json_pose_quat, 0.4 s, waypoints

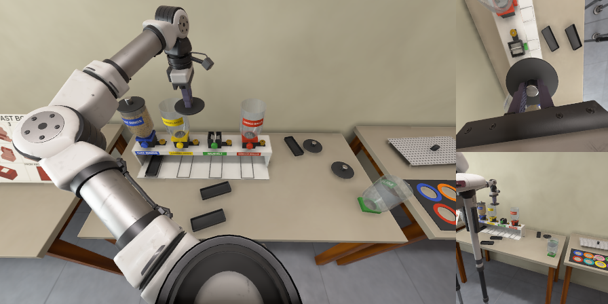R 777 142 397, 0 -1 -100, -100 0 0, 23. Base. Head 1 49. Camera 248 1 732, 66 1 -75, 1 -100 0
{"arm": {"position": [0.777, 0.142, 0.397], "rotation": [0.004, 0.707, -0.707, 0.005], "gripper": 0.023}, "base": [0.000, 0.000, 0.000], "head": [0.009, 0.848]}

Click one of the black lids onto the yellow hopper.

{"arm": {"position": [0.825, 0.215, 0.399], "rotation": [0.001, 0.707, -0.707, 0.004], "gripper": 0.013}}
